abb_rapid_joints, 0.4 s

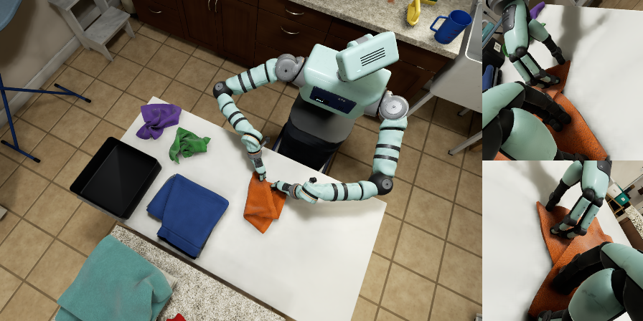R joints 52 62 -41 119 79 -68 35, 505 -151 815, 4 3 -100, 70 71 5, 30, tips 12 18 105, 18 60 105, 3 60 105. L joints 79 34 -59 83 111 -70 -15, 536 -32 817, 0 -4 -100, 0 100 -4, 37, tips 12 -14 105, 17 -64 106, 4 -64 105. Torso joints 159. Base. Camera 923 -51 2014, -34 -16 -93, -45 89 1
T_ROB_R: MoveAbsJ [51.6,62.1,-41.1,118.7,79.0,-68.4,35.3], vmax, fine, tool0;
T_ROB_R: g_MoveTo 29.6;
T_ROB_R: Set_thumb [12.2,18.2,104.5];
T_ROB_R: Set_index [18.0,60.4,105.0];
T_ROB_R: Set_middle [3.4,60.3,104.9];
T_ROB_L: MoveAbsJ [78.6,33.8,-59.0,82.7,110.9,-70.3,-14.7], vmax, fine, tool0;
T_ROB_L: g_MoveTo 36.9;
T_ROB_L: Set_thumb [12.0,-14.4,104.7];
T_ROB_L: Set_index [17.5,-63.6,105.8];
T_ROB_L: Set_middle [3.6,-64.1,105.1];
Set_torso [158.7];
Set_base [0.0,0.0,0.0];

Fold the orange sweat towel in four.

T_ROB_R: MoveAbsJ [52.0,61.2,-41.5,117.6,78.8,-68.4,35.0], vmax, fine, tool0;
T_ROB_R: g_MoveTo 17.0;
T_ROB_R: Set_thumb [12.4,25.3,104.6];
T_ROB_R: Set_index [18.0,53.8,105.0];
T_ROB_R: Set_middle [3.4,54.0,104.8];
T_ROB_L: MoveAbsJ [78.8,33.1,-59.3,81.8,110.8,-70.4,-14.8], vmax, fine, tool0;
T_ROB_L: g_MoveTo 22.5;
T_ROB_L: Set_thumb [12.6,-21.2,104.7];
T_ROB_L: Set_index [17.5,-53.2,105.4];
T_ROB_L: Set_middle [3.7,-56.7,105.1];
Set_base [0.2,0.0,0.0];
